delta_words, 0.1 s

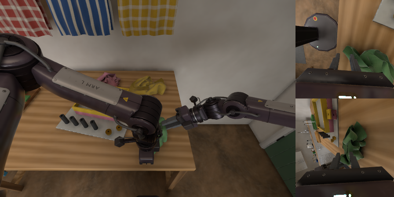R 83 507 308, -82 58 1, 58 82 0, 28. L -6 537 186, 0 100 -1, -2 1 100, 31. Base. Head 0 47. Camera 596, 0 73 68, 100 0 0

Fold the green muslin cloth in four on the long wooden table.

R right 0 L right 1 down 18 near 1 cw 1
